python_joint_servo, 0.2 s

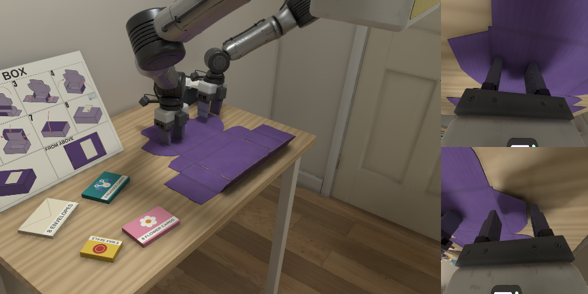R joints 49 21 -91 67 66 -54 52, 498 -95 831, 0 18 -98, -3 -98 -18, 56. L joints 54 15 -104 63 66 -56 56, 492 94 814, 0 0 -100, -5 -100 0, 45. Torso joints 706. Base. Camera -237 873 1408, 50 -71 -51, -80 -60 5
right.servo_j([0.853, 0.365, -1.580, 1.166, 1.145, -0.945, 0.904])
right.gripper.move(0.056)
left.servo_j([0.945, 0.267, -1.815, 1.092, 1.144, -0.969, 0.984])
left.gripper.move(0.045)
torso.move(0.706)
base.move(0.000, 0.000, 0.000)

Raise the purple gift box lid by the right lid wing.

right.servo_j([0.801, 0.391, -1.513, 1.141, 1.253, -0.834, 0.749])
left.servo_j([0.936, 0.259, -1.816, 1.076, 1.141, -0.959, 0.983])
